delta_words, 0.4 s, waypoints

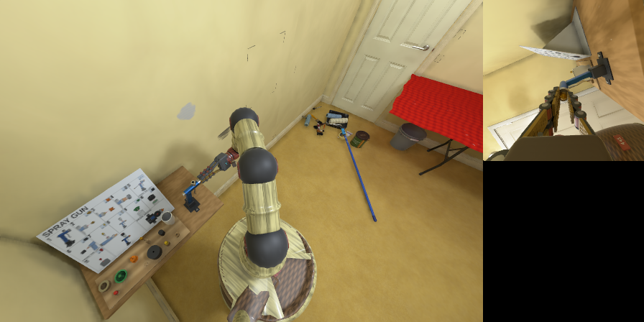R -205 807 481, -68 0 -74, 25 94 -23, 16. Base. Camera 957, 0 80 59, 100 0 0

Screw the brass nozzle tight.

R up 1 tipnear 35 tipright 38 close 6 B500500499
